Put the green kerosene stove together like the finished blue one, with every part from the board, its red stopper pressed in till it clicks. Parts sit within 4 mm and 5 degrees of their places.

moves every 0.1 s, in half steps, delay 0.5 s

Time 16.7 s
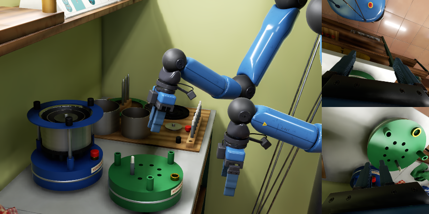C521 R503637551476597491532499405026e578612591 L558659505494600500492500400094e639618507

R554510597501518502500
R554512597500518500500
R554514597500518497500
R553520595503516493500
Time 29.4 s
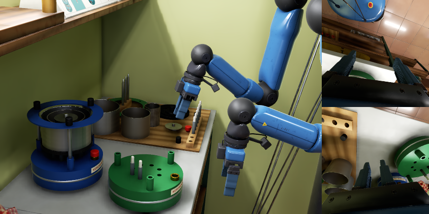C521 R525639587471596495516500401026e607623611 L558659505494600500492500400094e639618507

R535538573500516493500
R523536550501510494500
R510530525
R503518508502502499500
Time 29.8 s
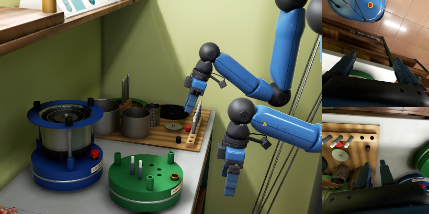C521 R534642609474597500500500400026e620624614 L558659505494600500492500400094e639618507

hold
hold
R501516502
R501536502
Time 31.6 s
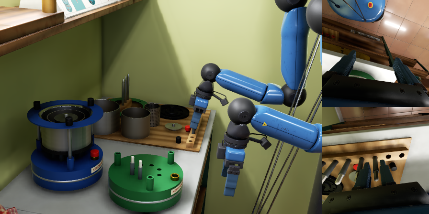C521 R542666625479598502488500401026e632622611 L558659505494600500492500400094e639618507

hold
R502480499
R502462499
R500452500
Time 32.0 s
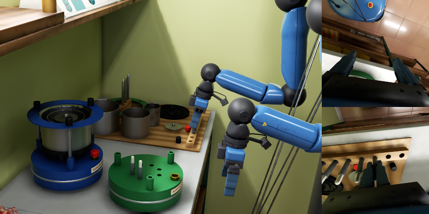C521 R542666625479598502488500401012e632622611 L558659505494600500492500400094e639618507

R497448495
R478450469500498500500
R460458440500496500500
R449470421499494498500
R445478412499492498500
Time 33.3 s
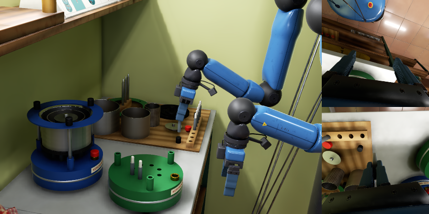C521 R523647594479598501497501400012e605623611 L558659505494600500492500400094e639618507

R450478408497494500500
R450480408498496501500
R450486408
R450492405500498500500
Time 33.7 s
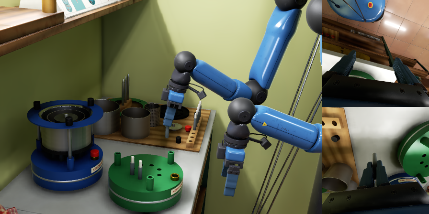C521 R512645576480598501502501400012e594620605 L558659505494600500492500400094e639618507

R450500405
R451508410498498501500
R457520425
R466530441
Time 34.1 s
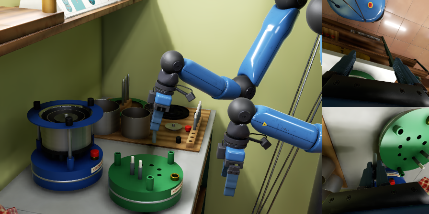C521 R501640556480598499505500400012e579614594 L558659505494600500492500400094e639618507

R481530467
R492526489
R497516500
R500506503
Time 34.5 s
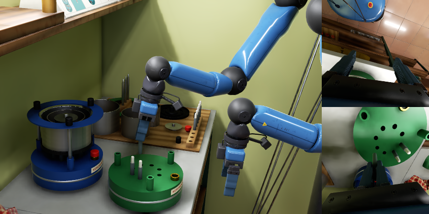C521 R490641536480598499506500400012e568603581 L558659505494600500492500400094e639618507

hold
R501500502
hold
R500502500
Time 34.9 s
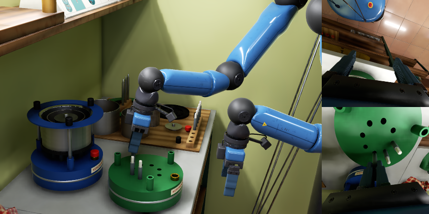C521 R487647529480598499506500400012e564597576 L558659505494600500492500400094e639618507

R500506500
R501508502
R501508502
R500508500
R500510500
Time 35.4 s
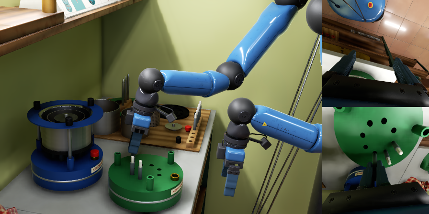C521 R487648529480598499506500400012e564597576 L558659505494600500492500400094e639618507

R500510500
R501510502
R500510500
R500510500
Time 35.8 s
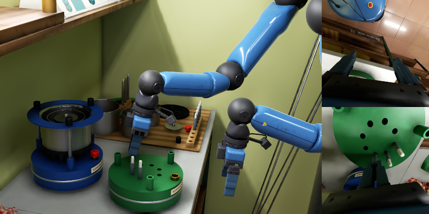C521 R487649529480598499506500400012e564597576 L558659505494600500492500400094e639618507

R500508500
R501508502
R501510502
R501510502
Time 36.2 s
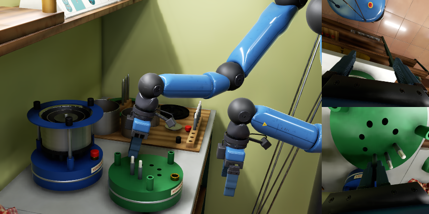C521 R487652529479598498506500400012e564597576 L558659505494600500492500400094e639618507

R500510500
R498510501
R500508500
R501508502
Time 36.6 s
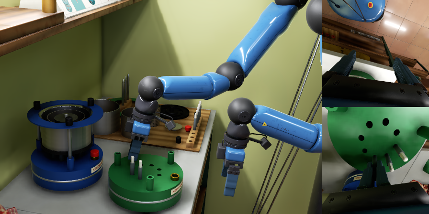C521 R487654529479598498506500400012e564597576 L558659505494600500492500400094e639618507

R501510502
R501510502
hold
hold
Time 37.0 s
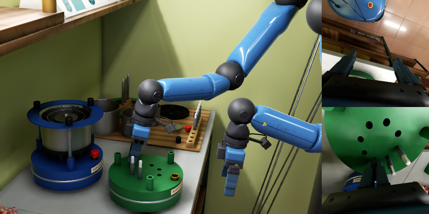C521 R487656529480598498506500400012e564597576 L558659505494600500492500400094e639618507

R501500502500500500510
R501500502500500500507
hold
hold
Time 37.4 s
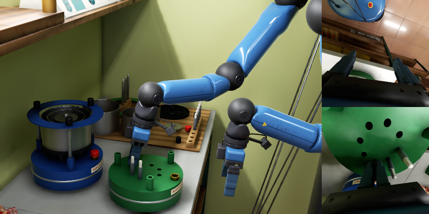C521 R487658529479598498506500400012e564597577 L558659505494600500492500400094e639618507

R500500500
hold
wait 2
R500480500
R500460500
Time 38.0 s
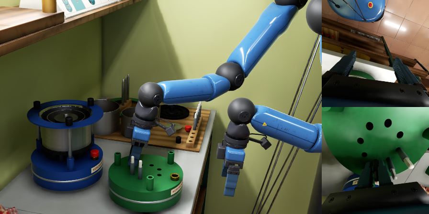C521 R487658530479598498506500400019e564597577 L558659505494600500492500400094e639618507

R500442500
R501432502
R505436514501500502500
R515450531502500503500
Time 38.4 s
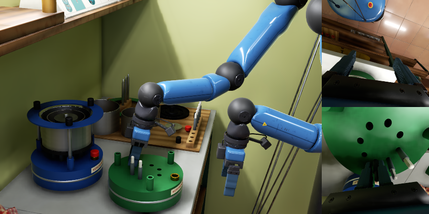C521 R487658529480598498506500400019e564597577 L558659505494600500492500400094e639618507

R529462558501500504500
R542468580499502508500
R547476591500502510500
R550484595501502509507
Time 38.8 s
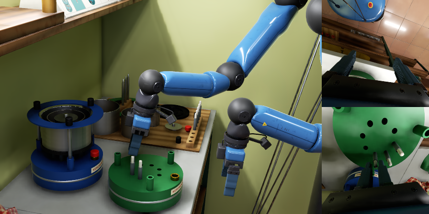C521 R487645530479598498506499400019e564598577 L558659505494600500492500400094e639618507

R551492596500502507500
R553498595501502504500
R553502595501504504500
R553504595501504504500
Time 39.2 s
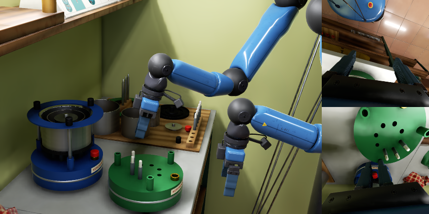C521 R492637541475597498506500400019e571606584 L558659505494600500492500400094e639618507

R554506597501504502500
R554508597
R553512595502504499500
R553514595
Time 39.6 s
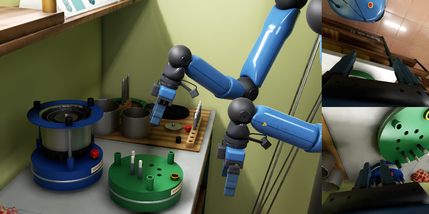C521 R504635562469595498505500400026e584616596 L558659505494600500492500400094e639618507

R554514594500502497500
R554516594501502494500
R553518592501504492500
R551520594501504492500
